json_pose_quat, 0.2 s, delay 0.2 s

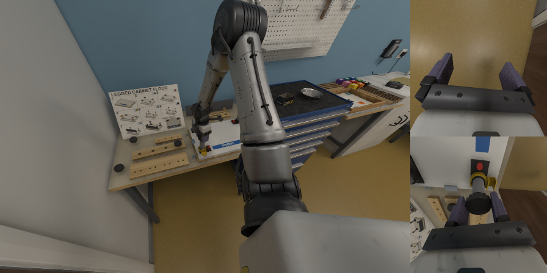R 229 -605 980, 1 0 -100, -61 79 0, 46. L 74 359 392, -31 44 -84, 93 31 -19, 94. Base. Head -85 44. Camera 167 -82 1490, 6 -72 -69, -100 -9 0
{"right": {"position": [0.229, -0.605, 0.980], "rotation": [0.003, -0.322, 0.947, 0.000], "gripper": 0.046}, "left": {"position": [0.074, 0.359, 0.392], "rotation": [0.267, -0.582, -0.764, -0.082], "gripper": 0.094}, "base": [0.000, 0.000, 0.000], "head": [-1.482, 0.768]}

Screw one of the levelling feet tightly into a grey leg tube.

{"right": {"position": [0.229, -0.606, 0.980], "rotation": [0.002, 0.061, 0.998, -0.005], "gripper": 0.040}, "left": {"position": [0.074, 0.360, 0.392]}, "head": [-1.480, 0.769]}
